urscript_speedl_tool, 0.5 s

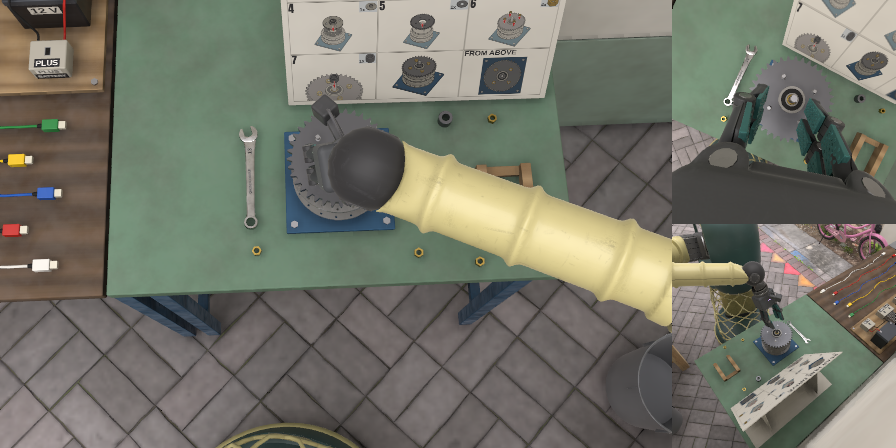R -1 935 342, -15 91 38, 97 7 22, 49. Camera 1115, 0 97 26, 100 0 0

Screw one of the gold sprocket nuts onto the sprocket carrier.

speedl(in_tool([-0.128, -0.215, 0.026, 0.29, 0.70, -0.58]), a=5)
rq_move(156)
